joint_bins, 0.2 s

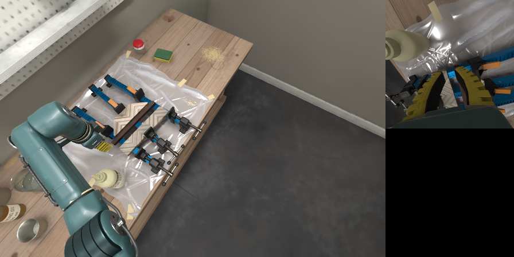R joints -55 20 52 30 0 -101 -100, 341 377 139, 0 1 -100, 43 90 1, 25. Torso joints 499. Base. Camera 255 12 730, 35 8 -93, 22 -98 0

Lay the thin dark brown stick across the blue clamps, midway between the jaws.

133 138 135 127 127 112 123 181 128 128 128 128
